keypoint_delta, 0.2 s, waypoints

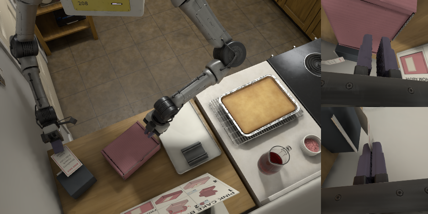R -433 1110 396, 44 8 -89, 6 -100 -6, 0. L -48 1094 470, -38 90 -19, 68 14 -72, 11. Base. Camera 1242, 0 88 48, 100 0 0

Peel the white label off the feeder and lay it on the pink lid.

R539489518501494499501503500 L501500500504500496497499503 B500500500
